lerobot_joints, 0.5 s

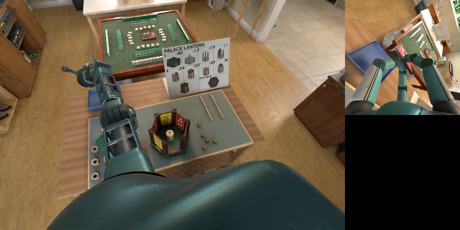R joints 11 56 39 43 -60 39, 831 -81 247, 84 -18 -51, -1 -95 32, 1, tips 0 -7 151, 11 6 153, -6 3 151. Torso joints 727. Base. Head -37 57. Camera 86 -42 808, 43 -33 -84, -60 -80 0
{"j1.pos": 10.9, "j2.pos": 55.9, "j3.pos": 39.1, "j4.pos": 42.5, "j5.pos": -60.4, "j6.pos": 39.2, "grip.pos": 0, "thumb_x.pos": 0.0, "thumb_y.pos": -6.7, "thumb_z.pos": 151.3, "index_x.pos": 11.1, "index_y.pos": 6.4, "index_z.pos": 153.2, "middle_x.pos": -5.7, "middle_y.pos": 3.3, "middle_z.pos": 151.5, "t1.pos": 726.8, "forward.pos": 0.0, "left.pos": 0.0, "turn_left.pos": 0.0, "pan.pos": -36.9, "tilt.pos": 57.1}

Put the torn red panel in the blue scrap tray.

{"j1.pos": 10.9, "j2.pos": 55.9, "j3.pos": 40.4, "j4.pos": 42.1, "j5.pos": -61.3, "j6.pos": 40.1, "grip.pos": 5, "thumb_x.pos": 0.0, "thumb_y.pos": 6.9, "thumb_z.pos": 142.9, "index_x.pos": -11.5, "index_y.pos": -6.3, "index_z.pos": 138.4, "middle_x.pos": 13.7, "middle_y.pos": -7.2, "middle_z.pos": 138.2, "t1.pos": 668.9, "forward.pos": 0.0, "left.pos": 0.0, "turn_left.pos": 0.0, "pan.pos": -36.9, "tilt.pos": 57.1}
